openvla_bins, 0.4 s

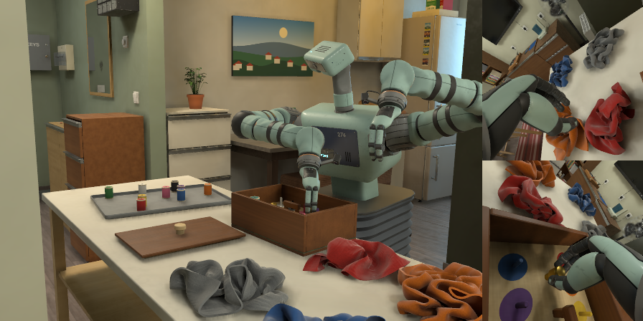R 189 133 1296, 0 98 17, -18 17 -97, 13, tips 13 26 104, 18 53 105, 3 52 105. L 314 -13 1113, -1 98 18, 49 -15 86, 21, tips 12 -23 104, 18 -56 105, 3 -56 105. Base. Camera 442, 0 -98 -17

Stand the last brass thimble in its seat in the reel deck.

128 139 130 128 128 128 0 128 128 128 128 128 128 128 128 128 128 128 128 128 128 128 67 128 128 128 128 128 128 128 128 128 128 128 128
